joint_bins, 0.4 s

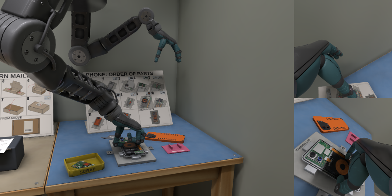R joints -33 14 -48 99 -57 -51 76, 156 -31 24, 0 0 -100, 100 0 0, 31, tips 16 15 107, 17 79 108, 7 44 70, -10 41 62. L joints -11 19 -8 140 6 -89 20, 402 220 329, 0 0 -100, -100 0 0, 96, tips 15 12 123, 21 -106 124, 4 -106 125, -13 -107 122. Torso joints 589. Base. Camera -23 -805 368, 30 93 -20, 95 -30 1

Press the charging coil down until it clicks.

127 128 128 130 127 126 128 35 130 139 127 129 118 128 128 128 130 128 128 129 128 128 128 128 128 128 128 255 128 128 128 128 128 128 128 128 128 128 128 128 128 128 128 128
